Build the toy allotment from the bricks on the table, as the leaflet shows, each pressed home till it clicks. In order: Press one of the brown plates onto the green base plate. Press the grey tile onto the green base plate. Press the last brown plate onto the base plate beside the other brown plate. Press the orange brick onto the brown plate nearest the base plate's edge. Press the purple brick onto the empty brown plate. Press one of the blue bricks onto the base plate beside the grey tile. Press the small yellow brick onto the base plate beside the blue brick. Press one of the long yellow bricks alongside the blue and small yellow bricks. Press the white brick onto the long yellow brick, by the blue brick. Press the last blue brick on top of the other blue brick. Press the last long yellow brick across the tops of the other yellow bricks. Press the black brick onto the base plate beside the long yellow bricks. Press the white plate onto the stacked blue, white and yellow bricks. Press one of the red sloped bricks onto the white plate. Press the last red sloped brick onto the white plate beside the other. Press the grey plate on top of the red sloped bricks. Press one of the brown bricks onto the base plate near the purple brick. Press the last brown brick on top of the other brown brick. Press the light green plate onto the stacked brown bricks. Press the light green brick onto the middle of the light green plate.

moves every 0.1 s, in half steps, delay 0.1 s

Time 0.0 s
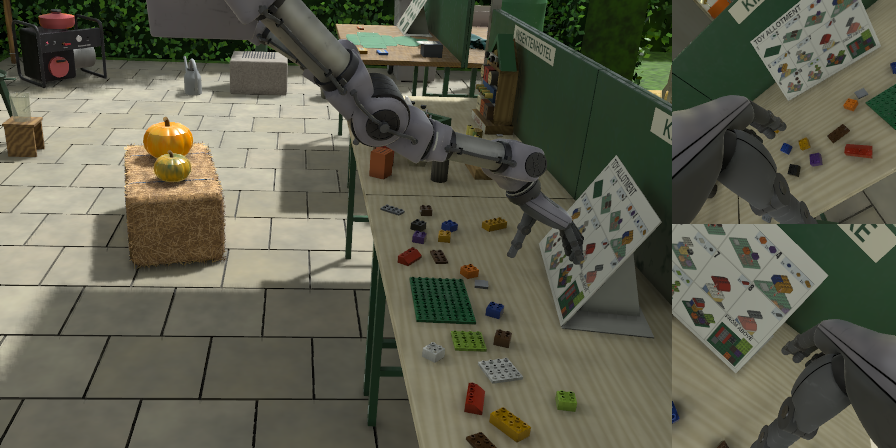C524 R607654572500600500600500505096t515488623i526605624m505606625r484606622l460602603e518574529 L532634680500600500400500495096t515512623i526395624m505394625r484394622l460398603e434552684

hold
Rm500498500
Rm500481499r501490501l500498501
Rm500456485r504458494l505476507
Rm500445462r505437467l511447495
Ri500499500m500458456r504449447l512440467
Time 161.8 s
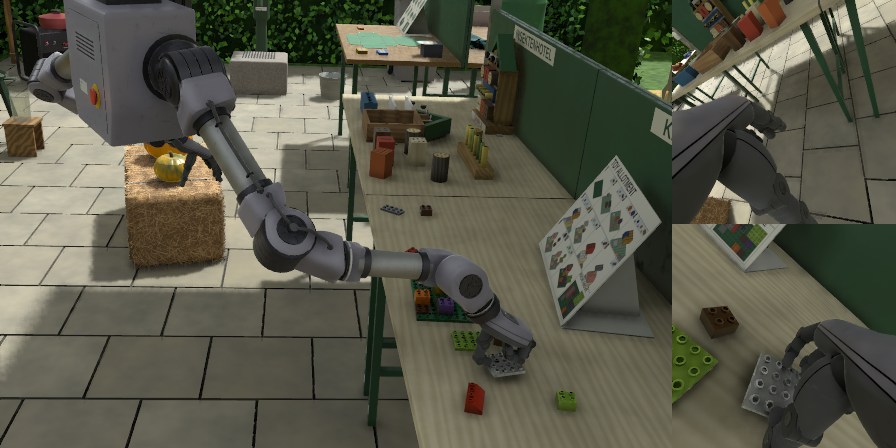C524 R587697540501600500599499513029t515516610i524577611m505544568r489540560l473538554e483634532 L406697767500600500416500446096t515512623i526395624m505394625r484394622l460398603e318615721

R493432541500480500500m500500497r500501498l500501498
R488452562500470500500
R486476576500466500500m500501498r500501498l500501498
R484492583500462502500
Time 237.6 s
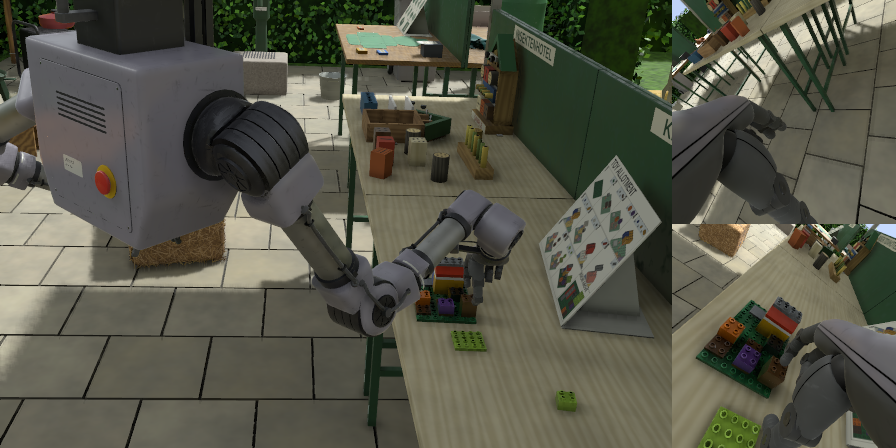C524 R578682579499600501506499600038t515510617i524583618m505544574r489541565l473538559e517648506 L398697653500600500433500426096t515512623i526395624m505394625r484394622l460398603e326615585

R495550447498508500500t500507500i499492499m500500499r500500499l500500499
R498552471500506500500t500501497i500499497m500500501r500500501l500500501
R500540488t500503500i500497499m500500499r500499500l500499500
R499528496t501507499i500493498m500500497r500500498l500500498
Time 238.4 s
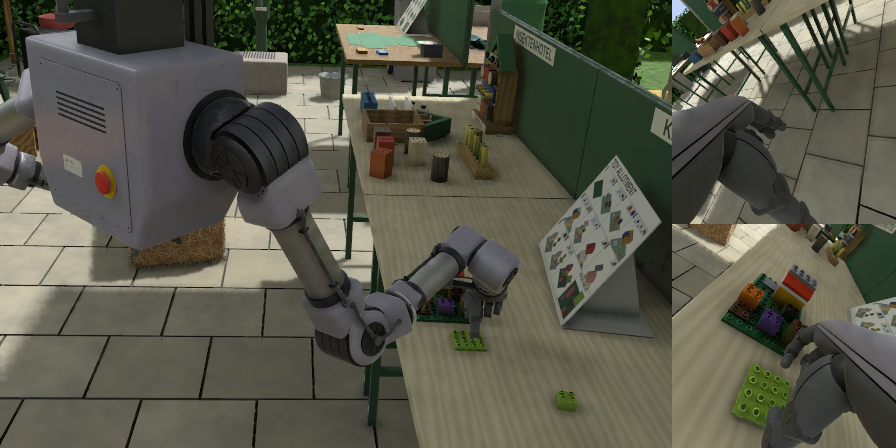C524 R577695566500600501514499599028t516516613i523577614m505543573r489541565l473538559e512654493 L398697653500600500433500426096t515512623i526395624m505394625r484394622l460398603e326615585

R500500500
R500506500
R502512500
R502520500
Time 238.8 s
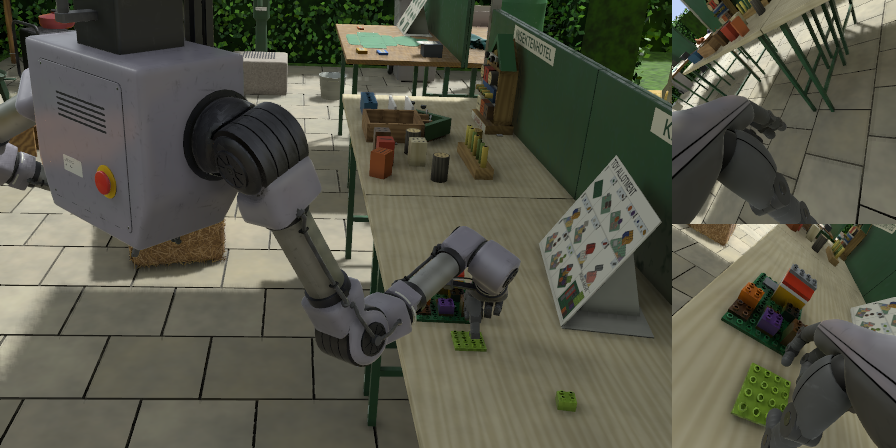C524 R577695566500600501514499599033t516514612i524580613m505544574r489540566l473537560e512654493 L398697653500600500433500426096t515512623i526395624m505394625r484394622l460398603e326615585

R502526500
R500526500
R500524500
R500518500
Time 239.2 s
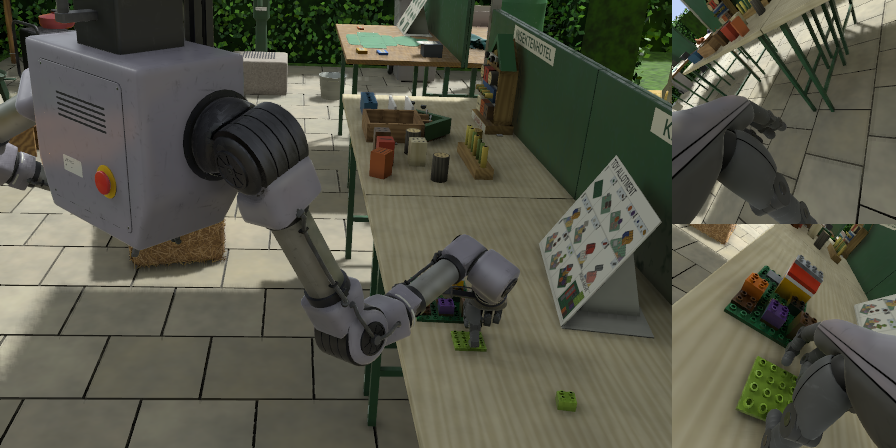C524 R577700567500600501514499599033t516513612i524580613m505544574r489540566l473537560e512654494 L398697653500600500433500426096t515512623i526395624m505394625r484394622l460398603e326615585

R500510500t500501499i500499499
R500506500t500504497i500496497
R500508500t500505497i500498498
Rt500501500i500499500
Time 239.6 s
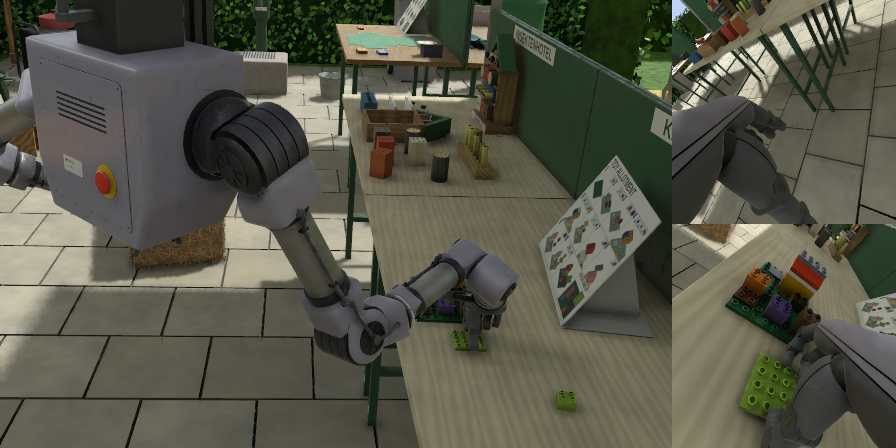C524 R577702567500600501514499599033t516514610i524580612m505544574r489540566l473537560e512654494 L398697653500600500433500426096t515512623i526395624m505394625r484394622l460398603e326615585

Rt500503501i500494500m500500499r500500498l500500499
Rt500507500i499490499m500500497r500500497l500500497
Rt500509500i499488498
Rm500500497r500500497l500500497
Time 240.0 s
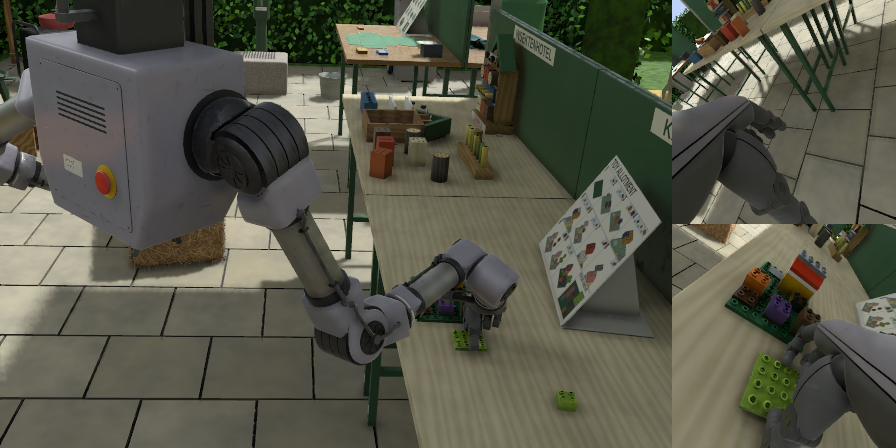C524 R577702567500600501514499599033t516514610i524580612m505544573r489540565l473537559e512653494 L398697653500600500433500426096t515512623i526395624m505394625r484394622l460398603e326615585

R500500498t500510499i499489497m500500497r500500497l500500498
R500494500m500500497l500500498
R500484500m500500497r500500497l500500498
R502470502m500500497l500501498
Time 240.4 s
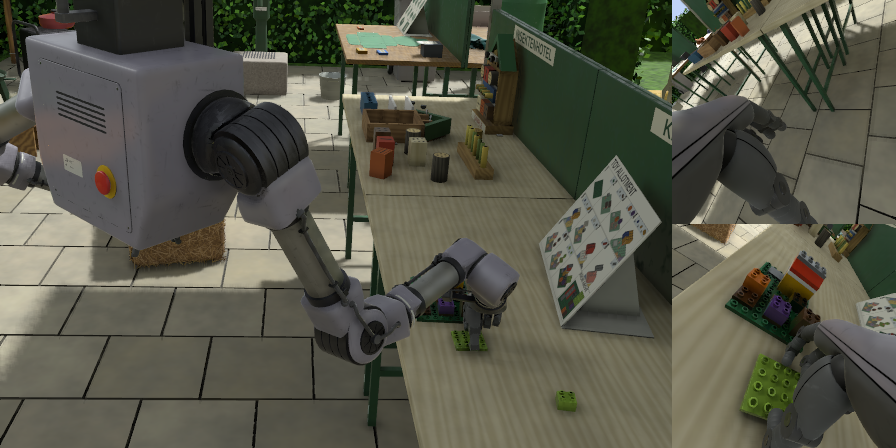C524 R577702567500600500514500599032t515514610i524579612m505544569r489540561l473537555e512653494 L398697653500600500433500426096t515512623i526395624m505394625r484394622l460398603e326615585

R503450508m500500497r500501497l500501498
R503432523t502510498m500500497r500501497l500501498
R507430551m500500497l500501498
R510448576500502500500
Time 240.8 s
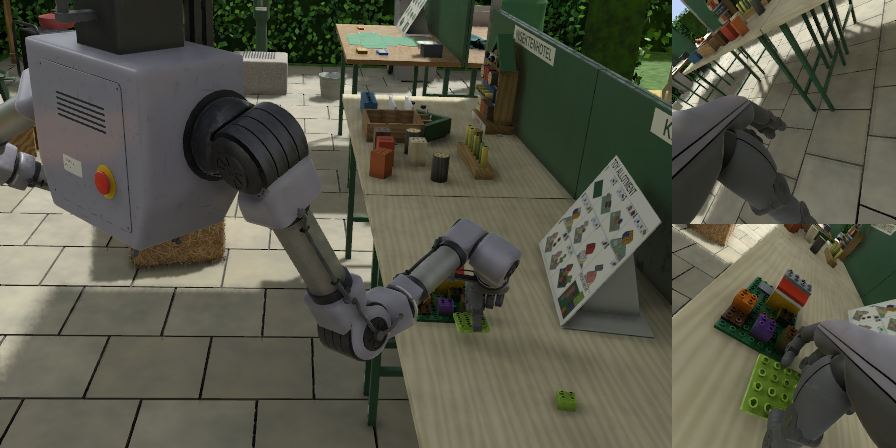C524 R578692569500600501514499599032t515514610i524579612m505544565r488541558l473538553e513653496 L398697653500600500433500426096t515512623i526395624m505394625r484394622l460398603e326615585

R510470590m500501498r500501499l500501499
R510490590
R509506570498502500500
R508514547
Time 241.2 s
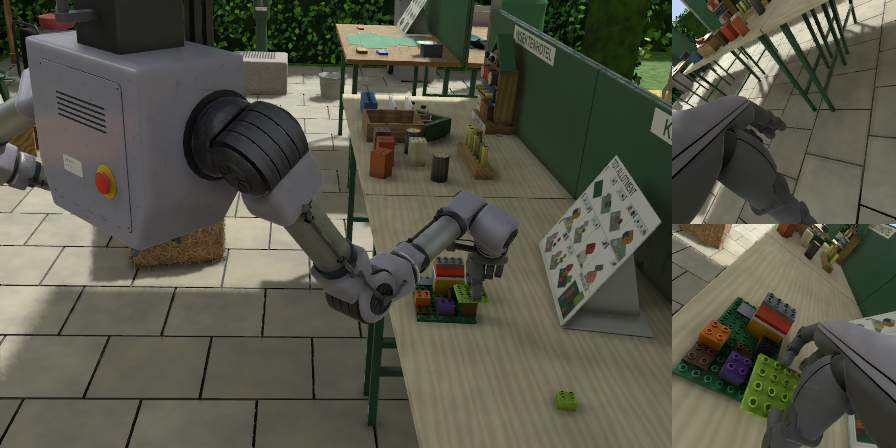C524 R580685588500600500515500599033t515514610i524579612m505545563r488542556l472539551e516646512 L398697653500600500433500426096t515512623i526395624m505394625r484394622l460398603e326615585

R503514525
R501510510
R500506502
hold
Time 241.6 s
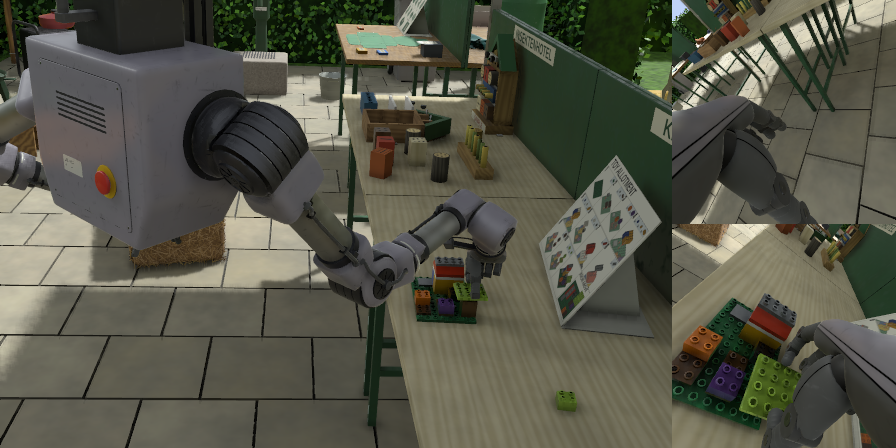C524 R581688593500600500515500599033t515514610i524579612m505545562r488542556l472540551e517642518 L398697653500600500433500426096t515512623i526395624m505394625r484394622l460398603e326615585

hold
R500502500500502500500
R500506500500504502500
R500508502
R500508502502502500500
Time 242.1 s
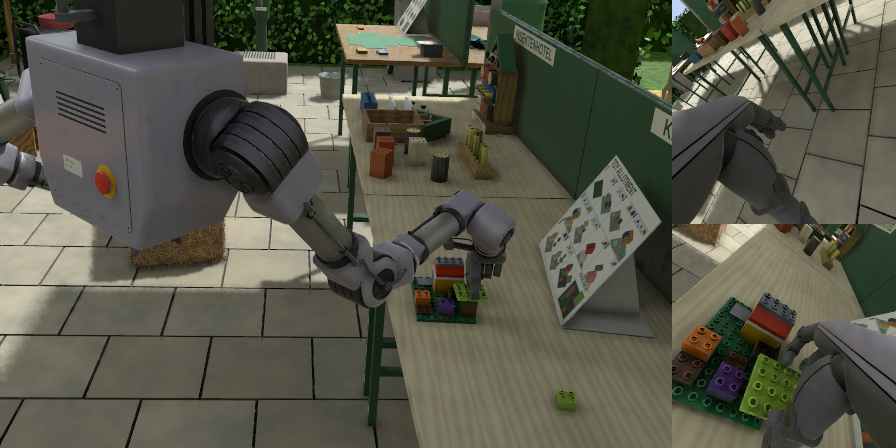C524 R580688593499600500517500599033t515514610i524579612m505545562r488542556l472540551e517642518 L398697653500600500433500426096t515512623i526395624m505394625r484394622l460398603e326615585

hold
R500504498
R500504498
R500506500
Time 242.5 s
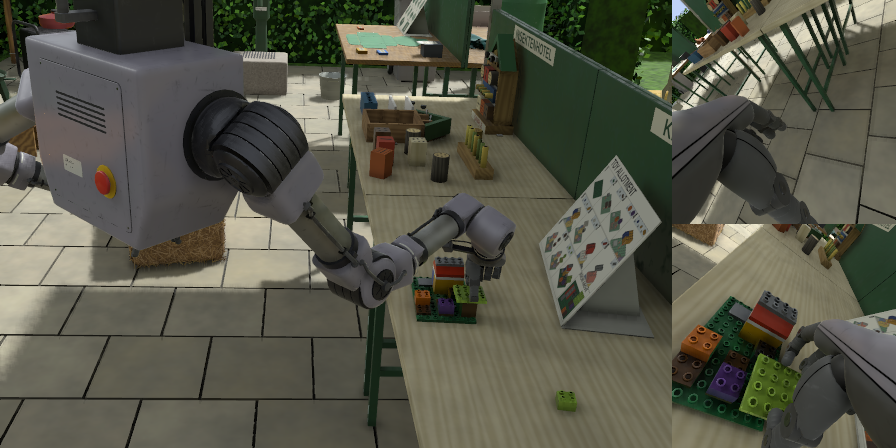C524 R580689593499600501518500598033t515514610i524579612m505545562r488542556l472540551e516642518 L398697653500600500433500426096t515512623i526395624m505394625r484394622l460398603e326615585

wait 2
R498504500t502512498i499488497l500501500
R498506500t502519496i498481494m500500501
R496510497498500500500t502521495i498479493
R496514497
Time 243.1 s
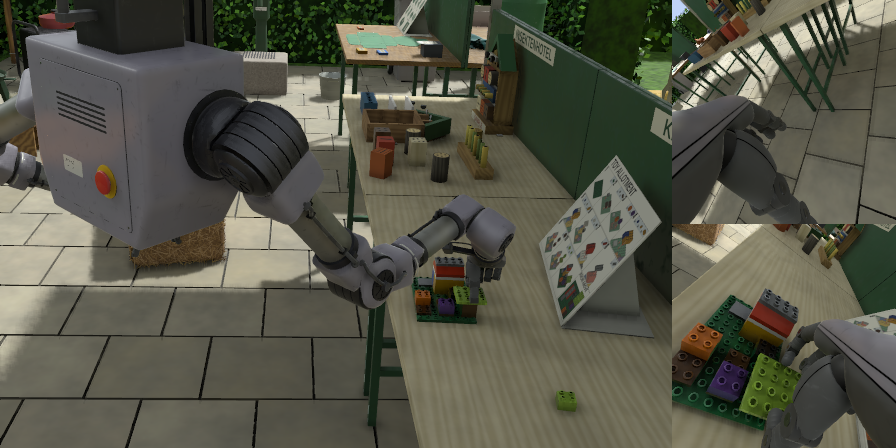C524 R581690593499600501518499598033t515514610i524579612m505545563r488542556l472540551e516642518 L398697653500600500433500426096t515512623i526395624m505394625r484394622l460398603e326615585

R495518495t503521495
R495520495m500500499r500501500
R495518495498500502500i498479492
R493520495
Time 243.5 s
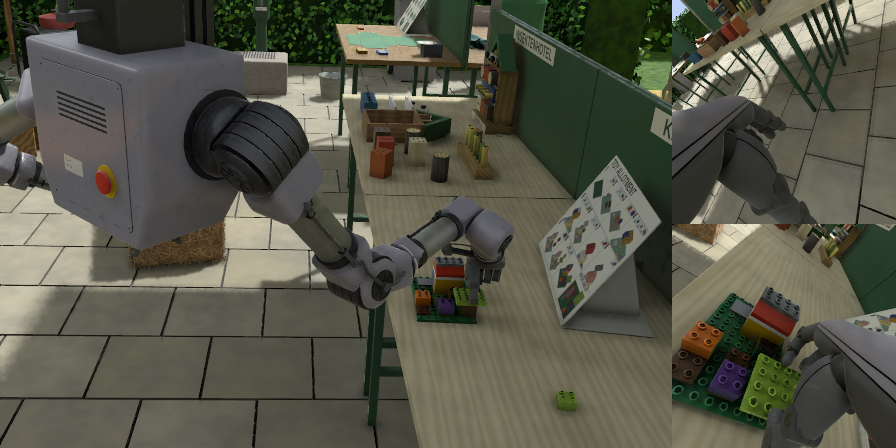C524 R581691593500600500518500598033t515514610i524579612m505545563r488543556l472540551e516642518 L398697653500600500433500426096t515512623i526395624m505394625r484394622l460398603e326615585

hold
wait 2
R497512495t501511498i499489497
R498504498t500501500i500499500
R500500500t500499501i500500501
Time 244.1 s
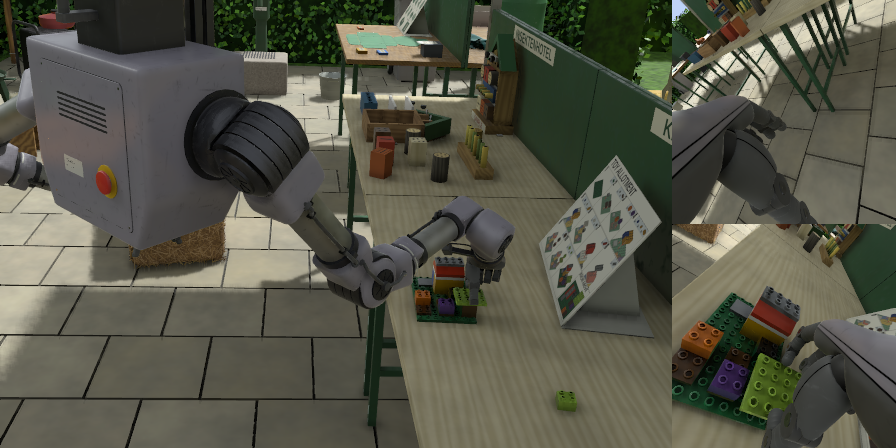C524 R581691593499600500518500598033t515514610i524579612m505545562r488543556l472540551e516642518 L398697653500600500433500426096t515512623i526395624m505394625r484394622l460398603e326615585

Rt500499502i500501502
Rt500498502i500502503
R500500500t500497503i500502503
R500494500t500497503i500502502
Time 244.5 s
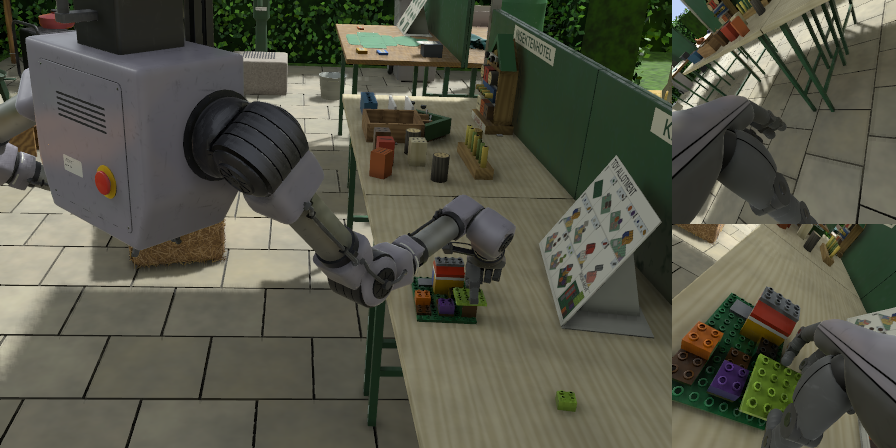C524 R581691593499600499518501598034t515514611i524580613m505545562r488543556l472540551e517642519 L398697653500600500433500426096t515512623i526395624m505394625r484394622l460398603e326615585

R500486498t500496503
R500472498t500497503
R500462500t500499502m500499505r500498504l500498504
R502464500t500500501m500499506r500497506l500499504
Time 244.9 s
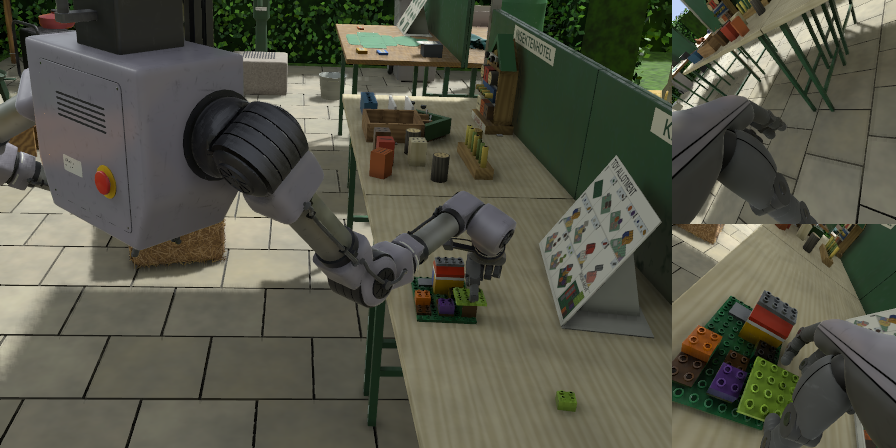C524 R580688593499600499518501598039t515510614i524582616m505545562r488543556l472540551e517642519 L398697653500600500433500426096t515512623i526395624m505394625r484394622l460398603e326615585

R500474500t500501500m500500506r500497507l500499504
R500488500m500500506r500499505l500499504
Rm500500505r500500504l500499504
Rm500499504l500499503
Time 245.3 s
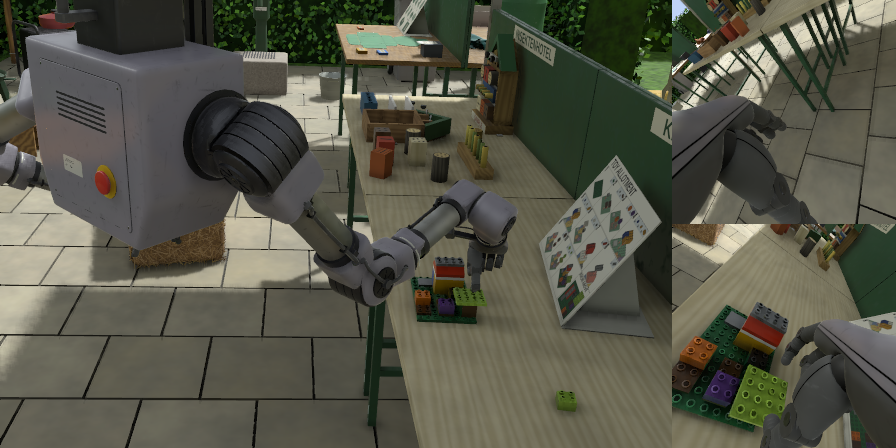C524 R581682593499600499518501598038t515510615i524582616m505544570r489540563l473539556e517641519 L398697653500600500433500426096t515512623i526395624m505394625r484394622l460398603e326615585

R500500500
Ri500500501
Rt500498502i500503504m500500505
Rt500492507i501510508m500502521
Rt500484508i501518508m500522542
